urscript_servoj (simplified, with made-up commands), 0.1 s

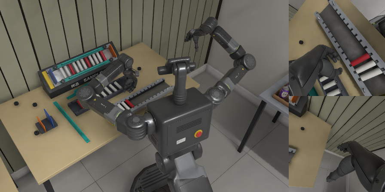R joints 120 71 -71 105 -94 95 -147, 474 -368 267, 0 0 -100, 100 0 0, 96, tips 15 -12 123, 21 106 124, 4 106 125, -13 107 122, -28 104 102. L joints 96 29 -75 100 90 -95 -6, 454 88 75, -10 47 -88, -19 86 48, 25, tips 15 -27 125, 24 -67 125, 6 -67 125, -10 -41 61, -22 -40 56. Torso joints 185. Base. Camera -657 584 1260, 61 -34 -71, -46 -89 3
right: servoj([2.0900, 1.2408, -1.2426, 1.8264, -1.6441, 1.6498, -2.5731])
right: rq_move(0)
right: set_thumb([0.015, -0.012, 0.123])
right: set_index([0.021, 0.106, 0.124])
right: set_middle([0.004, 0.106, 0.125])
right: set_ring([-0.013, 0.107, 0.122])
right: set_little([-0.028, 0.104, 0.102])
left: servoj([1.6729, 0.4990, -1.3063, 1.7453, 1.5759, -1.6651, -0.1106])
left: rq_move(189)
left: set_thumb([0.015, -0.027, 0.125])
left: set_index([0.024, -0.067, 0.125])
left: set_middle([0.006, -0.067, 0.125])
left: set_ring([-0.010, -0.041, 0.061])
left: set_little([-0.022, -0.040, 0.056])
set_torso([0.185])
set_base([0.000, 0.000, 0.0000])

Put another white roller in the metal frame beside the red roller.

right: servoj([2.0891, 1.2424, -1.2428, 1.8268, -1.6437, 1.6487, -2.5742])
left: servoj([1.6496, 0.4950, -1.2725, 1.5486, 1.5779, -1.5583, -0.3079])
left: rq_move(190)
left: set_thumb([0.015, -0.027, 0.124])
left: set_middle([0.006, -0.066, 0.125])
left: set_ring([-0.010, -0.040, 0.065])
left: set_little([-0.021, -0.039, 0.059])
set_base([0.000, 0.000, -0.0003])
